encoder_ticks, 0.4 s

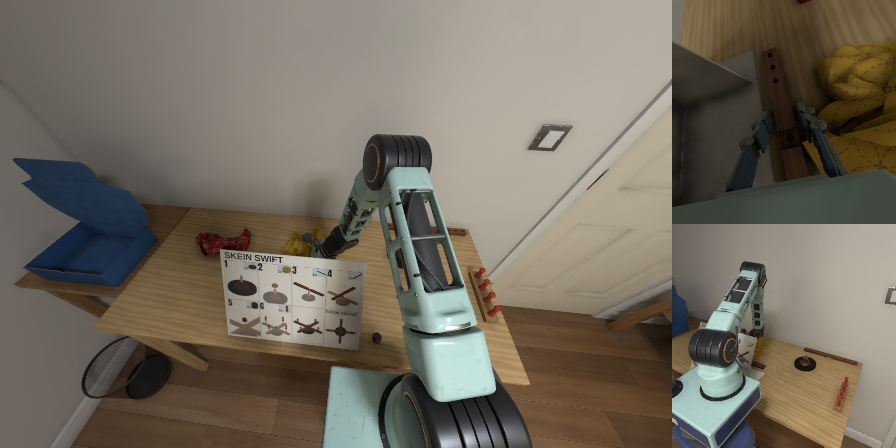R joints -14 59 9 106 -101 -30 35, 433 336 29, -6 61 -79, 100 0 -8, 46. Torso joints 393. Base. Camera 0 144 780, 68 8 -73, 11 -99 0
1891,2719,2150,3254,894,1705,2446,46,393,0,0,2048

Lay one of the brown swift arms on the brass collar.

1892,2721,2151,3253,897,1707,2443,6,393,0,0,2048
